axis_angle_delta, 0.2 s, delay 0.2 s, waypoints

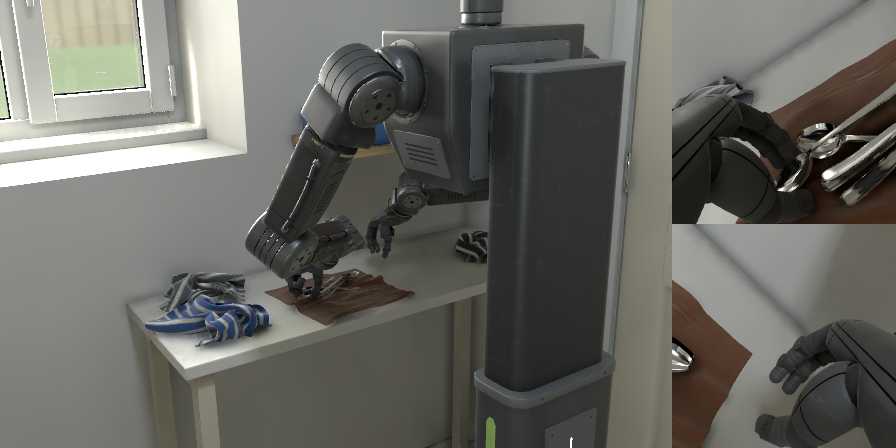R 542 -149 862, 7 0 -100, 100 1 7, 25, tips 13 20 104, 20 58 105, 5 58 105, -8 34 55, -18 33 50. L 514 73 815, 15 0 -99, -92 -37 -13, 27, tips 13 -21 104, 20 -60 105, 5 -60 105, -8 -34 55, -18 -33 50. Base. Camera -798 792 1420, 82 -50 -29, -53 -85 -3

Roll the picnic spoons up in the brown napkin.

right position: 0.0 -0.1 0.1; gripper: 2.5; thumb: 0.0 0.0 0.0; index: 0.0 0.0 0.0; middle: -0.1 0.0 0.0; ring: 0.0 0.0 0.0; little: 0.0 0.0 0.0
left position: 0.0 0.1 -0.1; rotation: -0.22 0.98 0.00 1.3; gripper: 1.3; thumb: 0.0 -0.6 0.0; index: 0.0 0.8 0.0; middle: 0.0 0.8 0.0; ring: 0.0 0.0 0.1; little: 0.0 0.0 0.1
base: 0.0 0.0 0.0
